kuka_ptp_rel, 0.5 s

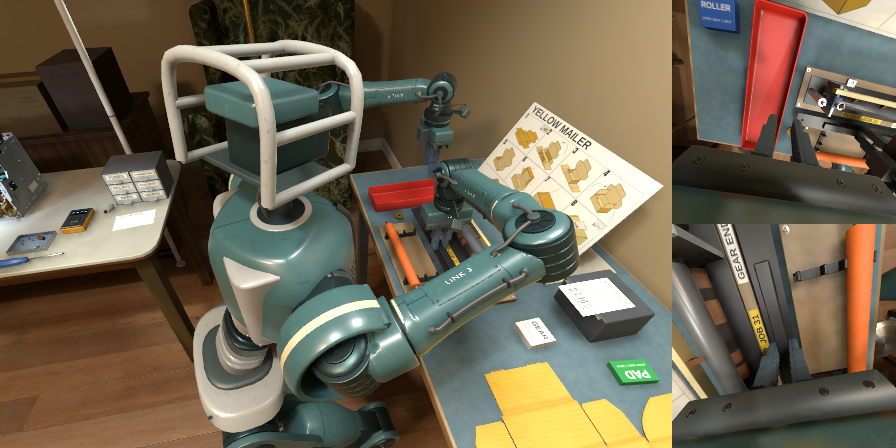R joints 111 4 -108 88 -69 76 0, 421 48 43, 0 -1 -100, -98 20 0, 15. L joints 109 44 -93 86 -77 101 -149, 502 243 147, 0 0 -100, -20 -98 0, 20. Torso joints 242. Base. Camera -46 -460 679, 26 71 -66, 93 -37 -3

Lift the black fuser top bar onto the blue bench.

R: PTP_REL {A1 -2.00, A2 -0.45, A3 -1.49, A4 0.14, A5 -1.84, A6 -1.97, A7 0.58}
R: GRIP(8.3)
L: PTP_REL {A1 -0.01, A2 -0.03, A3 0.00, A4 -0.07, A5 0.00, A6 0.02, A7 -0.03}
